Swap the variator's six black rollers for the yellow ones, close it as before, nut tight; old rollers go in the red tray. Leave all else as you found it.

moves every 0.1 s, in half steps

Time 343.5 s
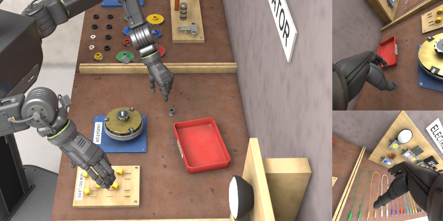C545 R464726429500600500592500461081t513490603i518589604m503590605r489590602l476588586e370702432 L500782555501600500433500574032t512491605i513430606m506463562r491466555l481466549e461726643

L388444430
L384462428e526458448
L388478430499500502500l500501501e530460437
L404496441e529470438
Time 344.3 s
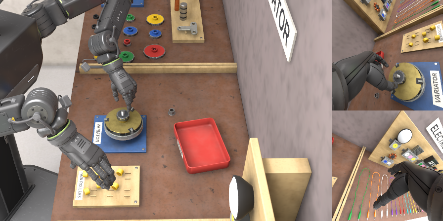C545 R464726429500600500592500461081t513490603i518589604m503590605r489590602l476588586e370702432 L472776537500600500433500574032t512491605i513430606m506463563r491466556l482467550e467718628

hold
hold
L499500502
hold
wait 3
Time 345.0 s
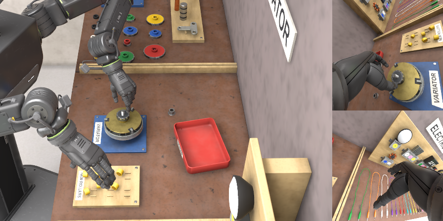C545 R464726429500600500592500461081t513490603i518589604m503590605r489590602l476588586e369702432 L472777537500600500433500574032t512491605i513430606m506463563r491466556l482467550e468718628

L499500502
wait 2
Lt500501500i500499500
Lt500505500i501494500m499499509
Lt500511500i504487500m498489529
Lt500516499i505485499m499463539
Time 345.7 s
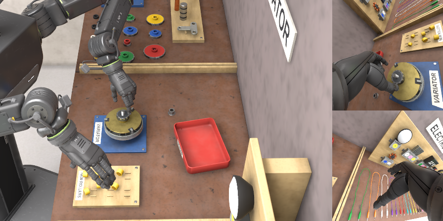C545 R464726429500600500592500461081t513490603i518589604m503590605r489590602l476588586e369702432 L472777537500600500433500574047t512499605i515420606m504459584r491466556l482467550e468718628

Lt501514499i505489499m500452531
Li504493499m501465513
Lm501479501
Lm501491499
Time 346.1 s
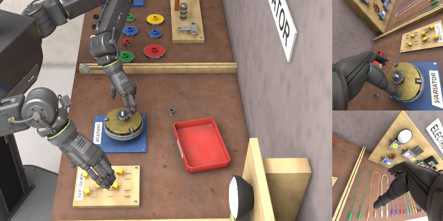C545 R464726429500600500592500461081t513490603i518589604m503590605r489590602l476588586e369702432 L472777537500600500433500574081t513510603i520412605m505416606r491466556l482467550e468718628

hold
hold
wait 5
L499508502t500490501i500506500m500506500
L499518502t500485501i500511500m500511500
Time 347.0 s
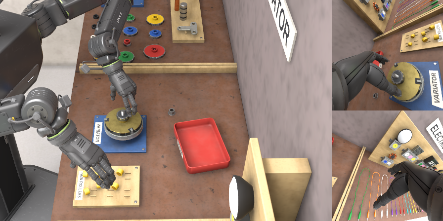C545 R464726429500600500592500461081t513490603i518589604m503590605r489590602l476588586e369702432 L472778537500600500433500574077t513505604i520417606m505414605r491466556l482467550e468718628

L498526504t499486501i500512500m500512500
L496530503t499490500i500511500m500512500
L496530503i500506500m500505500
L497532501t500497500i500504500m500505500
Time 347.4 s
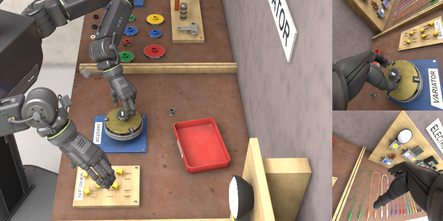C545 R464726429500600500592500461081t513490603i518589604m503590605r489590602l476588586e370702432 L472783537500600500433500574052t512492605i520429605m505426605r491466556l482467550e469721628

L499528502t500496500i500501500m500502500
L499522502t501492500i500503500m500504500r500500498l501500499
L499516502t500499500i500501500m500501500r501500500l501500500
L497512501t500503500m500501500
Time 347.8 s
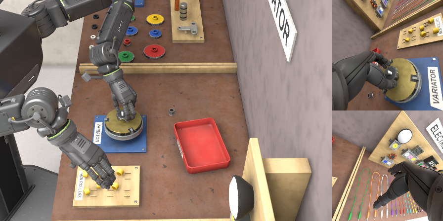C545 R464726429500600500592500461081t513490603i518589604m503590605r489590602l476588586e369702432 L472787537500600500433500574045t513488605i520431605m505430605r492466555l482467550e470723627

Li500499500r500500501
hold
L499500502
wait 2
L499500502t500495500i500505500m500505500
hold
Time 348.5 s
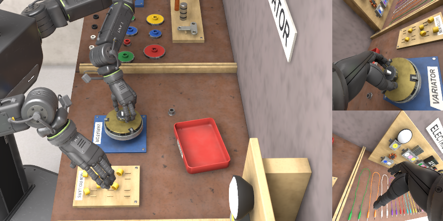C545 R464726429500600500592500461081t513490603i518589604m503590605r489590602l476588586e369702432 L472788537500600500433500574047t512490605i520431605m505431605r492466556l482467550e470724627

Lt500495500i500505500m500505500
Lt500496500i500505500m500505500
L497500501t500496500i501500500m500505500
Lt500500499i500501500m500501500
Lt501494499i500503499m500502499r500500499
Lt501489498i499506499m500504498r500500497l500500498
Lt501486498i499507499m500506498
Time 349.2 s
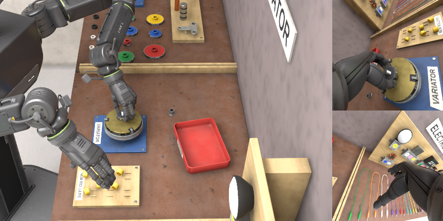C545 R464726429500600500592500461081t513490603i518589604m503590605r489590602l476588586e369702432 L472788537500600500433500574037t512486604i520436605m505436605r492466555l482467549e470724627

Ll501500498
Lt501486498i499507499m500507499r500500498l501500498
Lr500500498
Lr500500498l500500498
hold
Lm500507498r500500498l500500498
hold
L499492502
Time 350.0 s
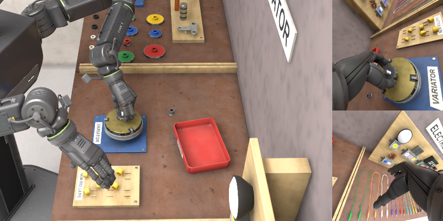C545 R464726429500600500592500461081t513490603i518589604m503590605r489590602l476588586e369702432 L472788537500600500433500574036t512485604i520436605m505437605r492466550l482467545e470724627

L499478502r500499498l500499499
L499460502e492474502
L497444501e489466503
L504434493e490462501
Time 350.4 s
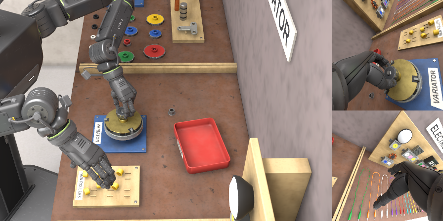C545 R464726429500600500592500461081t513490603i518589604m503590605r489590602l476588586e369702432 L472784537500600500433500574036t512485604i520436605m505437605r492466548l482466544e469721628

L515428481e494462490
L534440459e505466466
L556462435e517476439
L571494415e528492415
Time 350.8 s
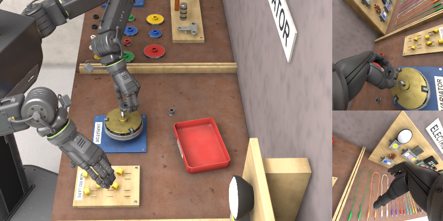C545 R464726429500600500592500461081t513490603i518589604m503590605r489590602l476588586e370702432 L477773532500600500433500574036t512485604i520436605m505437605r492466548l482466544e469715623

L577524408e533508406
L575548407e533524402
L572566414e530538403
L566580420e526550410
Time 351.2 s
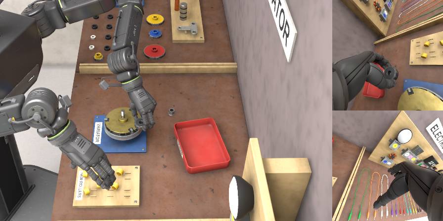C545 R464727429500600500592500461081t513490603i518589604m503590605r489590602l476588586e369702432 L489779516499600501433499574036t512485604i520436605m505437605r492466548l482466544e474718608

L561592429e522558414
L551602439e517566423
L541608454e512568436
L526602469e508566452
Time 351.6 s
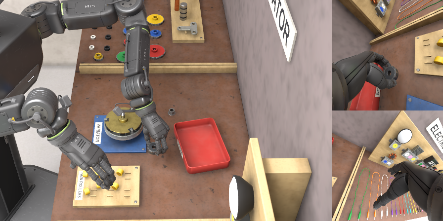C545 R464727429500600500592500461081t513490603i518589604m503590605r489590602l476588586e369702432 L499795505499600501433499574036t512485604i520436605m505437605r492466548l482466544e477727595

L513586484e505554466
L506564494
L500542500
L501524503
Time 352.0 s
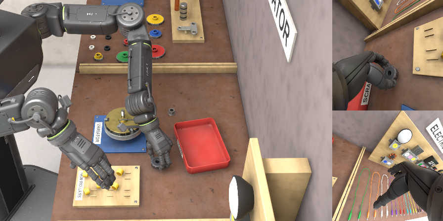C545 R464726429500600500592500461081t513490603i518589604m503590605r489590602l476588586e369702432 L501806503500600500433500574036t512485604i520436605m505437605r492466548l482466544e478734590

hold
hold
hold
Lt500490499i500505500m500505499r500499499
Lt500497500i500502500m500502500r500499500
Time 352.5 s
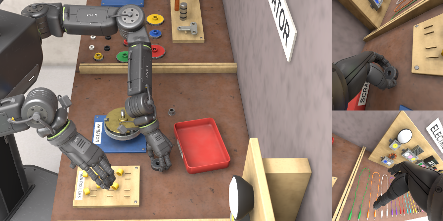C545 R464726429500600500592500461081t513490603i518589604m503590605r489590602l476588586e369702432 L501808503500600500433500574036t512485605i520436605m505437605r492465548l482466544e478735590

Lt500501500i500499500m500499500r500501500
Lt500501500i500498500m500499500r500501500
Lt500501500i500498500m500498500
L497496501t500502500i500497500m500497500
L497482501t500505500i500496500m500495500r500500501l500500501
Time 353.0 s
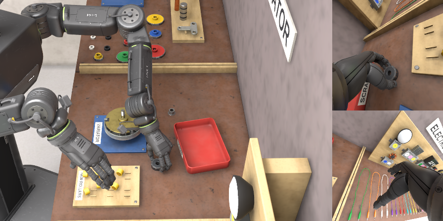C545 R464726429500600500592500461081t513490603i518589604m503590605r489590602l476588586e369702432 L501808503500600500433500574042t512488605i520433605m505433605r492466548l482466544e478735590

L496462503t500504500r500500503l500501503
L498440504
L495422509r500500505l500501504
L484404521l500500503e494442533
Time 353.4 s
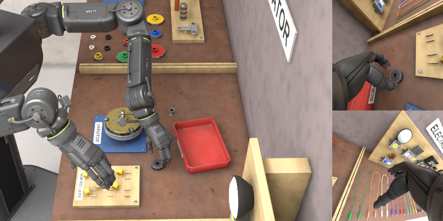C545 R464726429500600500592500461081t513490603i518589604m503590605r489590602l476588586e369702432 L500799504500600500433500574048t512491605i520431605m505430605r492466552l482467548e478731592

L467394539r500500504e490434547
L450398559l501500501e486434568
L435408578500500500500l500500501e482444584
L424426591t500499500l500500501e478456595
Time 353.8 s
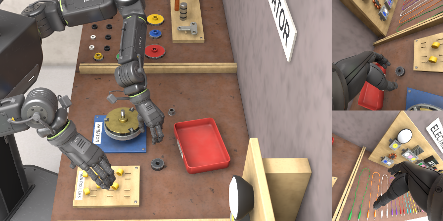C545 R464726429500600500592500461081t513490603i518589604m503590605r489590602l476588586e369701432 L493783513501600500433501574048t512492605i520431605m505430605r492466555l482467549e476721602

L416442600e473468601
L412460605e470480602
L412474605e466490600
L422494594e469502586
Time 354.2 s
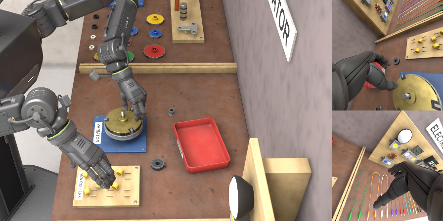C545 R464726429500600500592500461081t513490603i518589604m503590605r489590602l476588586e369702432 L479776529501600499433501574048t512491605i520431605m505430605r492466555l482467550e471716619

L436514577
L457540550
L477558526
L490566510
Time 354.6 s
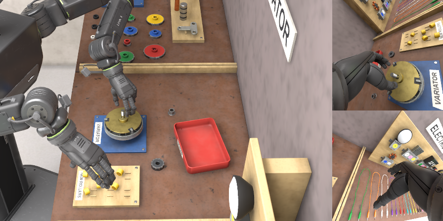C545 R464726429500600500592500461081t513490603i518589604m503590605r489590602l476588586e370702432 L472782537501600500433501574048t512491605i520431605m505430605r492466555l482467550e469720628

L495564504
L496550503
L497534501
hold
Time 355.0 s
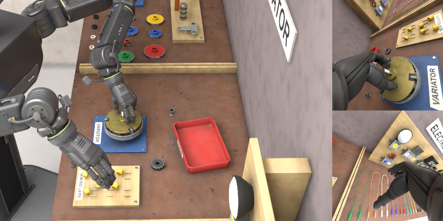C545 R464726429500600500592500461081t513490603i518589604m503590605r489590602l476588586e369702432 L472790537500600500433500574048t512491605i520431605m505430605r492466555l482467550e470725627

hold
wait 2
L499500502t500498500i500503500m500503500
Lt500496500i500505500m500505500
Li500505500m500505500
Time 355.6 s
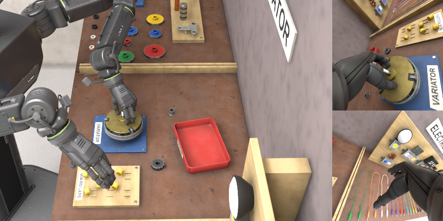C545 R464726429500600500592500461081t513490603i518589604m503590605r489590602l476588586e369702432 L472791537500600500433500574044t512489605i520433605m505433605r492466555l482467550e470726626

Lt500496500i500505500m500505500
L497500501t500496500i500505500m500505500
Lt500496500i500505500m500505500
Lt500495500i500506500m500505500
